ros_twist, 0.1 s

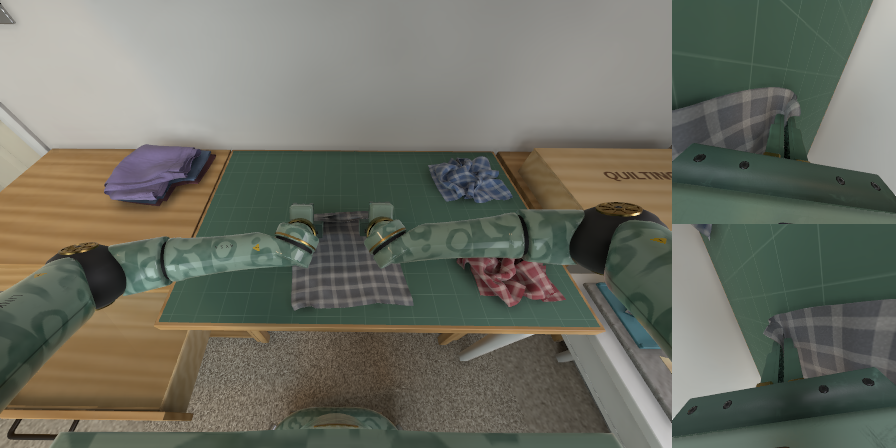R 576 -97 822, 80 0 -60, -60 0 -80, 3. L 572 73 821, 79 -1 -61, 61 -1 79, 3. Base. Head 0 52. Camera 160 0 1323, 62 0 -78, 0 -100 0

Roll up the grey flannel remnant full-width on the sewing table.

right_twist: {linear: {x: -0.033, y: -0.001, z: -0.001}, angular: {x: 0.01, y: -0.14, z: 0.01}}
right_gripper: {position: 0.006}
left_twist: {linear: {x: -0.031, y: 0.001, z: -0.002}, angular: {x: -0.01, y: -0.09, z: 0.03}}
left_gripper: {position: 0.006}
cmd_vel: {linear: {x: 0.000, y: 0.000}, angular: {z: 0.00}}
head: {pan: 0.00, tilt: 0.00}
